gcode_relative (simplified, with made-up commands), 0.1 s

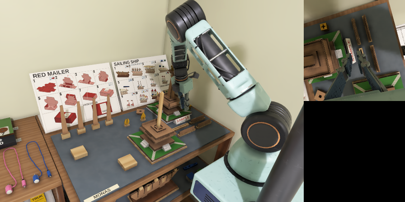R 514 -221 127, -1 -31 -95, -100 0 1, 16. Base. Camera -141 525 674, 69 -55 -48, -59 -81 8

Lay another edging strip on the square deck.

G91 G1 X-5.8 Y-20.3 Z-10.3
